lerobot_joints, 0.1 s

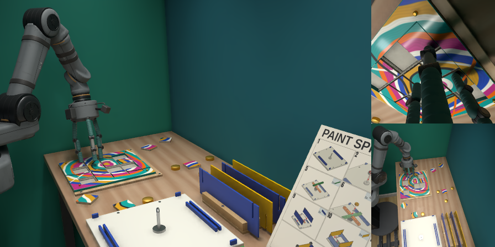R joints -26 -14 24 128 -33 48 -136, 424 168 35, 0 -29 -96, 0 96 -29, 68. Torso joints 682. Base. Camera 138 -1195 522, 42 87 -27, 89 -45 -5
{"j1.pos": -26.1, "j2.pos": -13.6, "j3.pos": 24.3, "j4.pos": 127.5, "j5.pos": -32.6, "j6.pos": 47.9, "j7.pos": -136.3, "grip.pos": 53, "t1.pos": 681.6, "forward.pos": 0.0, "left.pos": 0.0, "turn_left.pos": 0.0}

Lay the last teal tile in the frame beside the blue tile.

{"j1.pos": -26.1, "j2.pos": -13.7, "j3.pos": 22.9, "j4.pos": 127.5, "j5.pos": -32.5, "j6.pos": 49.5, "j7.pos": -137.4, "grip.pos": 53, "t1.pos": 681.6, "forward.pos": 0.0, "left.pos": -0.1, "turn_left.pos": 0.0}
